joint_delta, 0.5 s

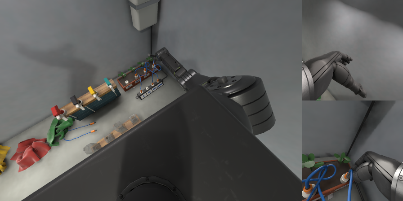R joints 30 28 -14 53 17 -44 48, 626 -418 140, 19 20 -96, 74 -67 0, 0, tips 13 31 105, 14 45 106, 5 37 56, -8 34 50, -18 34 45. L joints 47 95 -7 143 61 -67 139, 433 281 710, 77 -56 -31, -60 -80 -3, 81, tips 13 10 103, 18 -89 104, 3 -89 105, -11 -90 102, -24 -88 86. Torso joints 916. Base. Head -34 66. Camera 101 -32 783, 34 -23 -91, -56 -83 0

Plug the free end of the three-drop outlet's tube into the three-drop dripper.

R515491496459501524490501t500509497i501492497m500500500r500499501l500500500 L486481519498497484491500 B500500500
